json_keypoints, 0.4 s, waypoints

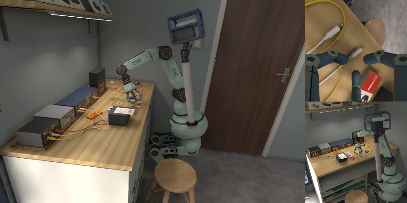R 327 219 44, -49 13 -86, -18 95 24, 32, tips 0 -24 132, 21 12 132, -21 12 133. Base. Camera 155 1435 569, 4 -92 -39, -99 -7 7
{"arm": {"points": [386.0, 203.7, 147.5, 332.2, 194.3, 37.5, 322.7, 244.0, 50.3], "thumb": [0.0, -24.1, 132.4], "index": [21.1, 11.5, 132.0], "middle": [-20.9, 11.9, 132.8]}, "base": [0.0, 0.0, 0.000]}

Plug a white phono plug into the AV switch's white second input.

{"arm": {"points": [392.4, 197.5, 135.9, 331.9, 194.2, 29.1, 326.3, 244.1, 43.5], "thumb": [0.0, -23.3, 132.5], "index": [21.5, 11.6, 132.1], "middle": [-20.7, 12.6, 132.0]}, "base": [-0.1, 0.0, 0.000]}
